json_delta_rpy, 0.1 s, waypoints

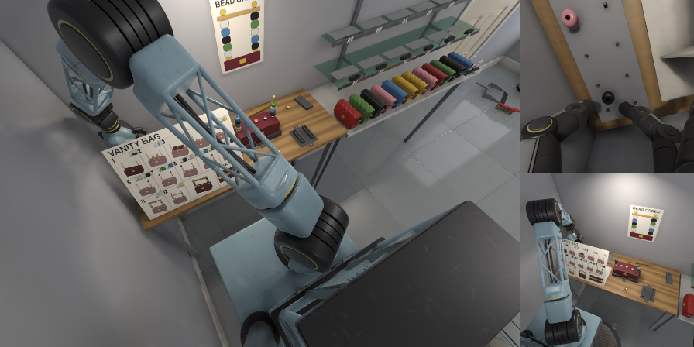R 718 360 65, 8 -4 -100, -92 39 -9, 34, tips 0 -30 176, 30 123 159, 0 28 178, -30 122 160. Camera -1 171 799, 44 -25 -86, -49 -87 0

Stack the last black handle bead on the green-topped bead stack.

{"arm": {"position": {"x": 0.5, "y": -1.2, "z": -16.5}, "rotation": {"roll": 0.2, "pitch": -0.1, "yaw": -0.2}, "grip": 0.23, "thumb": {"thumb_x": 0.0, "thumb_y": -0.6, "thumb_z": -0.1}, "index": {"index_x": 0.0, "index_y": 2.2, "index_z": -2.6}, "middle": {"middle_x": 0.0, "middle_y": -0.1, "middle_z": -0.1}, "ring": {"ring_x": 0.0, "ring_y": 3.8, "ring_z": -3.8}}}
